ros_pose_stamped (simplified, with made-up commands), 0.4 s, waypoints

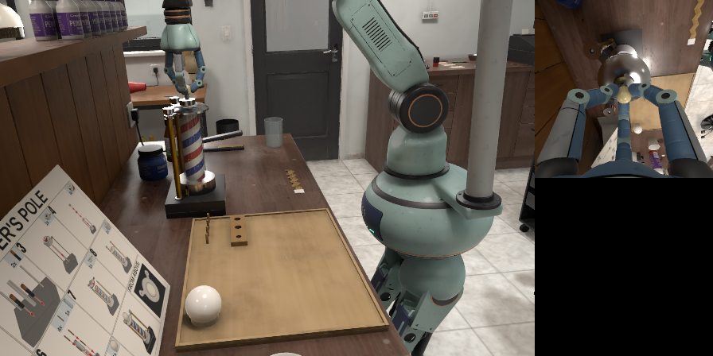R 559 -55 314, -1 -2 -100, -80 60 -1, 16, tips 0 -16 146, 14 8 146, -14 8 146. Base. Camera 454 982 494, -8 -92 -39, -99 10 -3
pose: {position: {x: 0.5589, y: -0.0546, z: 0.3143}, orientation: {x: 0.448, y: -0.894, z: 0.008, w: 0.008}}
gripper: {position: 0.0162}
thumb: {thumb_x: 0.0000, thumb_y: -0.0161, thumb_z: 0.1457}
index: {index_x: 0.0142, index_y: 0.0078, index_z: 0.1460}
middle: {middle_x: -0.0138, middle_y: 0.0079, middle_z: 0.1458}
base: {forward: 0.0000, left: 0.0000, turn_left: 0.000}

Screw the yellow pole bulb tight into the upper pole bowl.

pose: {position: {x: 0.5584, y: -0.0537, z: 0.3098}, orientation: {x: 0.448, y: -0.894, z: 0.008, w: 0.008}}
gripper: {position: 0.0014}
thumb: {thumb_x: 0.0000, thumb_y: -0.0074, thumb_z: 0.1416}
index: {index_x: 0.0017, index_y: 0.0010, index_z: 0.1394}
middle: {middle_x: -0.0020, middle_y: 0.0017, middle_z: 0.1398}
base: {forward: 0.0000, left: 0.0001, turn_left: 0.000}
